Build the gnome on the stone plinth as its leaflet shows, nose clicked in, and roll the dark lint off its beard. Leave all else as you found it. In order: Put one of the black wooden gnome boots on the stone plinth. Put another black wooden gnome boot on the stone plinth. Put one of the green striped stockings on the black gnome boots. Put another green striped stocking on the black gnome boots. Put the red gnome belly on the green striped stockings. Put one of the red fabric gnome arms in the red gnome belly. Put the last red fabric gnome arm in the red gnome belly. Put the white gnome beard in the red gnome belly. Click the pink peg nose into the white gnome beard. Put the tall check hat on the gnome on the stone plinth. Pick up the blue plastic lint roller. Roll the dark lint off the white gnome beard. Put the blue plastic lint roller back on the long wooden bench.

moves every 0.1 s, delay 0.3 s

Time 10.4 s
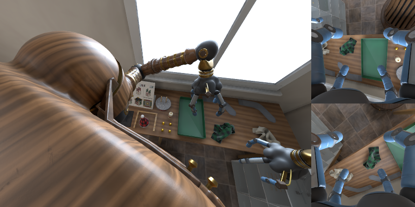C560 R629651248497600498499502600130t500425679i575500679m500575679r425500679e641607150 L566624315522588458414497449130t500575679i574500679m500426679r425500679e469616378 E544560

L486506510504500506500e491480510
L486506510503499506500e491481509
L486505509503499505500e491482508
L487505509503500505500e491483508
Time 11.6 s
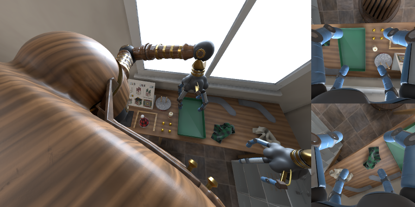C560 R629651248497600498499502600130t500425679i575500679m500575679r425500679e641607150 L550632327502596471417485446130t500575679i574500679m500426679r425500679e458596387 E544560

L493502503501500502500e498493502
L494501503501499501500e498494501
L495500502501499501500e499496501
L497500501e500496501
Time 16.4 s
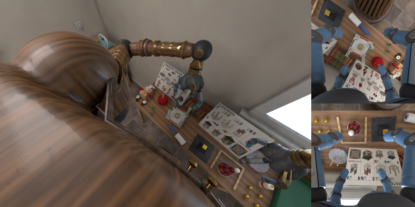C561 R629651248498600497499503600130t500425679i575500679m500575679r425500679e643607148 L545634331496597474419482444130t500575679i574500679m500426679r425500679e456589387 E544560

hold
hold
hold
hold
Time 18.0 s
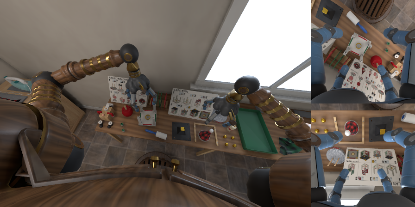C558 R591652323499600497438502578130t500425679i575500679m500575679r425500679e661607253 L474634337512597477471482406130t500575679i574500679m500426679r425500679e367590327 E506557

hold
hold
hold
hold
R499501499 L499501499
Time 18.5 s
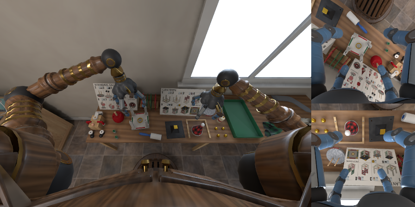C557 R580652332500600496430502571130t500425679i575500679m500575679r425500679e657608269 L463635334515597479481482404130t500575679i574500679m500426679r425500679e357590313 E500557

R499505499e499506502 L499505499e501506501
R500511499e500512502 L500511498e501513501
R500517499e500518502 L500518498e501519501
R500522499e499522501 L500523499e501522500
R499524498e499523500 L499524499e501523500
R499523498e499522501 L499523499e501523500
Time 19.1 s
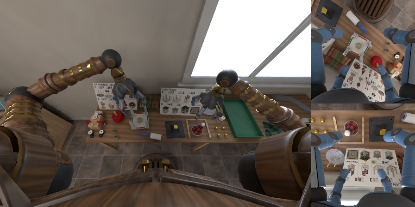C557 R580652332500600497430502571130t500425679i575500679m500575679r425500679e657608269 L463635334515597479481482404130t500575679i574500679m500426679r425500679e357591313 E500557

R499521499e499521502 L499521498e501522500
R499518499e500519503 L499518498e501519501
R500519499e500520503 L500519499e501520501
R500520499e499521502 L500520499e501521501
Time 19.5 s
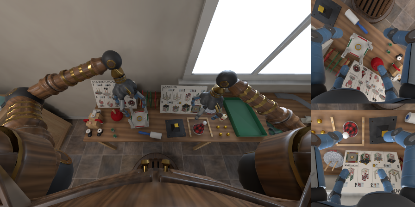C557 R580654332500600496430502571130t500425679i575500679m500575679r425500679e657609269 L463636334515597479481482404130t500575679i574500679m500426679r425500679e357592312 E500557

R500519499e499520502 L500519499e501520501
R499519499e499519502 L499519499e501520501
R499518499e500519503 L499518499e501519501
R499518499e500520503 L499519499e500520501
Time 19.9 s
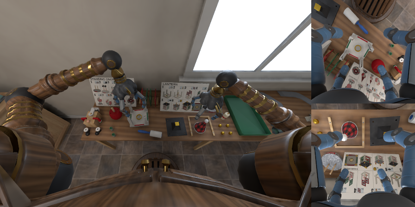C557 R580654332500600496430502571130t500425679i575500679m500575679r425500679e657609269 L463636334515597479481482404130t500575679i574500679m500426679r425500679e357591312 E500557

R500518499e500520503 L500519499e501520501
R500515499e500519503 L500516498e501518502
R499509498e500513504 L499509498e501512502
R499503498 L499503499
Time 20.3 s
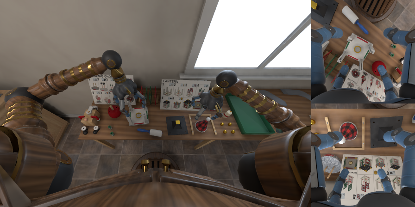C557 R580654332500600497430502571130t500425679i575500679m500575679r425500679e657608269 L463636334515597479481482404130t500575679i574500679m500426679r425500679e357591313 E500557

hold
hold
hold
hold
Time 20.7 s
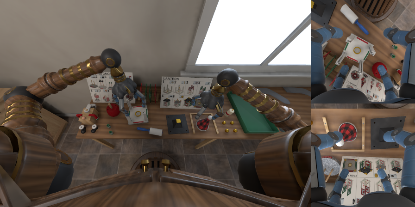C557 R580652332500600497430502571130t500425679i575500679m500575679r425500679e657607270 L462634333515597479481482404130t500575679i574500679m500426679r425500679e357590313 E500557

R500490500t500504500i496500500m500496500r504500500e505483506 L490499499501504500500e491488496
R503481502t500509500i490500500m500490500r510500500e512464509 L478499498502509499500e483476488
R515486513t500512500i488500500m500488500r512500500e517449505 L464498497502515499500e477482477
R529498525t500512500i488500500m500488500r512500500e516446500 L453498497503519499500e475493469
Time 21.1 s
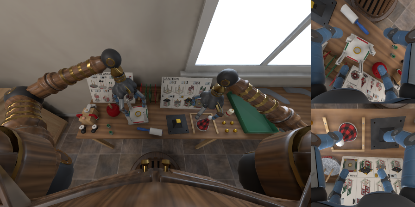C557 R580651332500600496430502571130t500425679i575500679m500575679r425500679e658605270 L462634334515597479480482404130t500575679i574500679m500426679r425500679e356588312 E500557

R539507534t500512500i488500500m500488500r512500500e510465496 L446497498503523499500e473496463
R544512539501501500500t500512500i488500500m500488500r512500500e504489496 L441497498504525499500e474497458
R545515540502501500500t500512500i488500500m500488500r512500500e500500499 L440497498504525499500e475495455
R545516540t500513500i488500500m500488500r512500500e498503504 L439497497504525500500
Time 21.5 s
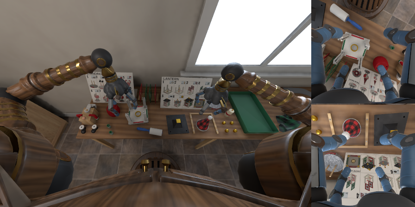C557 R587647338500600496430503571106t500437679i563500679m500563679r437500679e664588271 L448634333512597480460486409130t500575679i574500679m500426679r425500679e348583303 E500557

R546515540t500513500i488500500m500488500r512500500e497503508 L439497497504526500500
R545516540502501499500t500513500i488500500m500488500r512500500e496503511 L439498497504526500500
R545516539t500506500i488500500m500488500r512500500e495502514 L439498497504526500500
R545515539502500499500t500505500i495500500m500495500r505500500e493506516 L439497498504525500500
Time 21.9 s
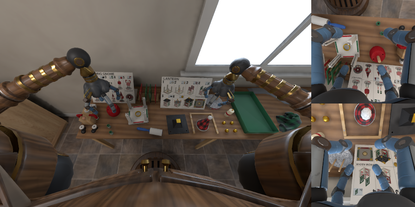C557 R607654356499600497430502572075t500453679i548500679m500548679r451500679e665585271 L422633333507598482428492431130t500575679i574500679m500426679r425500679e336582282 E500557

R545515539502500499500t500501500e490512519 L440497498504525500500e491489459
R543515538502501499500t500507497i493500497m500493497r507500497e489509522 L441497497504525500500e491472459
R540515535502501499500t500502499i497500499m500497499r503500499e489504523 L440497497504524500500e492457459
R537513532t500506498i492500497m500491497r508500497e489502524 L439497497505525500500e497469460
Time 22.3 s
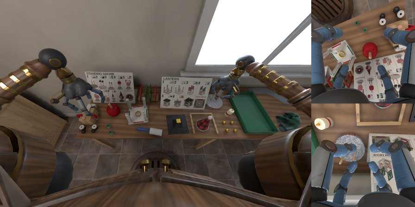C557 R627660374499600497431501572051t500465679i535500679m500535679r465500679e663586277 L395632333503599487407498464130t500575679i574500679m500426679r425500679e330581261 E500557

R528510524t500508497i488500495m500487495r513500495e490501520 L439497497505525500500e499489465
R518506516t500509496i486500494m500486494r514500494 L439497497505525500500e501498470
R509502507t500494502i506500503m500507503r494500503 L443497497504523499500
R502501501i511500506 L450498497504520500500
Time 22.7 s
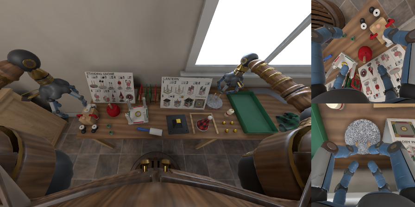C557 R645667390499600498431500573041t500470677i531500677m500530677r469500677e658588287 L369631332500600492400500502130t500575679i574500679m500426679r425500679e327568242 E500557

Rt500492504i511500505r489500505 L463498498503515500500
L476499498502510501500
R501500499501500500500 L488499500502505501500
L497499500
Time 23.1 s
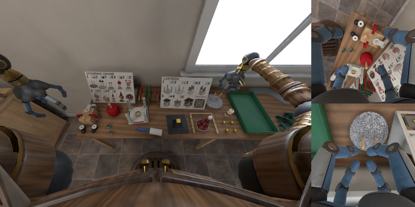C557 R650668394500600499431500573039t500470677i528500677m500528677r472500677e656588291 L344630331501600498407501537130t500575679i574500679m500426679r425500679e328568230 E500557

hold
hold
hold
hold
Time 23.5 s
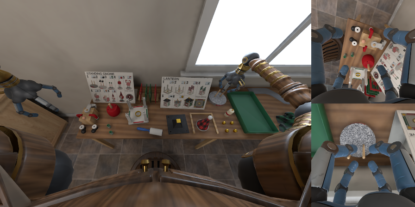C557 R650668394500600500431500573045t500467679i533500679m500532678r468500679e657589290 L337630332501600500411500546130t500575679i574500679m500426679r425500679e328569228 E500557

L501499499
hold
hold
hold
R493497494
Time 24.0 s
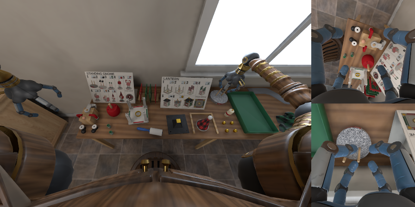C557 R650668394500600500431500573045t500467679i533500679m500532678r468500679e657589290 L337630332500600500411500545130t500575679i574500679m500426679r425500679e328569228 E500557

R485493487
R475488479500501500500
R467485473e508497484
R461482468
R458481465499501500500
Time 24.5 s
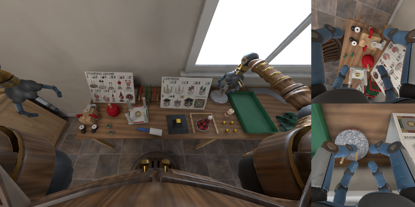C557 R643666389500600500432500573045t500467679i533500679m500532678r468500679e659589285 L337630331500600500411500545130t500575679i574500679m500426679r425500679e328569227 E500557

R456481464 L501500500
R456480464499501501500e505498488
R456480464e504496492
R456480464e503496495
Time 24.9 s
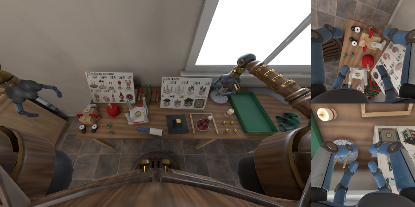C557 R628659377501600501433500574045t500467679i533500679m500532678r468500679e662588279 L338630332500600500411500545130t500575679i574500679m500426679r425500679e328569228 E500557

R456481464499501501500e501498498
R456481464e500498501
R455481464499501502500e499499504
R455481464e497499509
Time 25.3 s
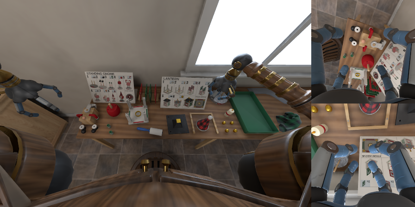C557 R608650362501600501434500575045t500467679i533500679m500532678r468500679e664587274 L338630332500600500411500545130t500575679i574500679m500426679r425500679e328569228 E500557

R456480464498501501500e496496515
R457480465e495490520
R460483468e497476521
R466485472499500501500e496473521
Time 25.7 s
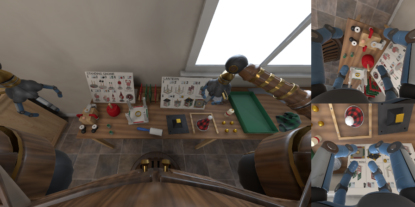C557 R588642346501600501435499576045t500467679i533500679m500532678r468500679e664586274 L338630332500600500411500545130t500575679i574500679m500426679r425500679e328569228 E500557

R475489479499501501500
R484493486
R492496492
hold
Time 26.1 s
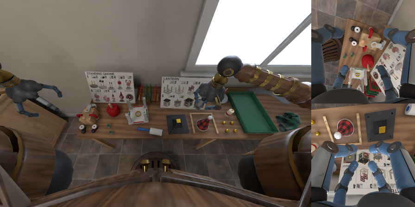C557 R571634333501600501436500577045t500467679i533500679m500532678r468500679e662576284 L338630332500600500411500545130t500575679i574500679m500426679r425500679e328569228 E500557

hold
hold
hold
hold
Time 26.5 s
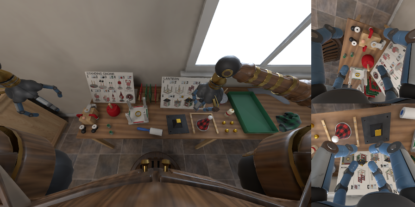C557 R569633331500600500436500577045t500467679i533500679m500532678r468500679e662576286 L338630332500600500411500545130t500575679i574500679m500426679r425500679e328569228 E500557

R502500500
hold
hold
hold
B500501504
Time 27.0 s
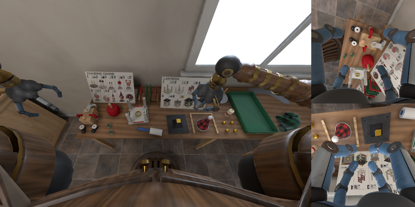C557 R569634331500600500436500577045t500467679i533500679m500532678r468500679e662576285 L338630332500600500411500545130t500575679i574500679m500426679r425500679e328569228 E500557

B501503515
B503507531
B504511546
B505514557
B505516564
